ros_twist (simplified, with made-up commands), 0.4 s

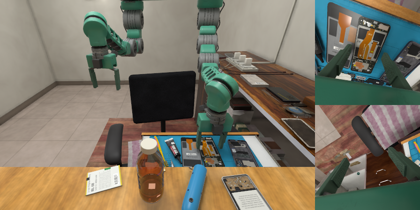R 531 -180 961, 0 0 -100, 0 100 0, 104. L 625 287 788, 0 -2 -100, -26 96 -2, 78. Base. Camera 1131 215 1243, -84 -22 -49, -25 97 -2

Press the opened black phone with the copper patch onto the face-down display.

right_twist: {linear: {x: 0.000, y: 0.000, z: 0.000}, angular: {x: 0.00, y: 0.00, z: 0.00}}
right_gripper: {position: 0.104}
left_twist: {linear: {x: 0.003, y: 0.001, z: -0.032}, angular: {x: 0.00, y: 0.00, z: 0.00}}
left_gripper: {position: 0.078}
cmd_vel: {linear: {x: 0.000, y: 0.000}, angular: {z: 0.000}}
